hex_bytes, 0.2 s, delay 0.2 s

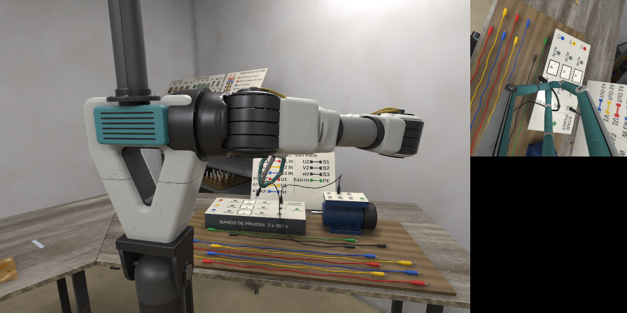R 97 340 1048, -36 90 24, 42 -8 91, 0, tips 0 -3 197, 4 2 201, -5 2 200. Base. Camera 1461, -1 21 98, 100 3 0

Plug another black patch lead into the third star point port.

7468147827637C664EAB2800800800800800800800800800800800800
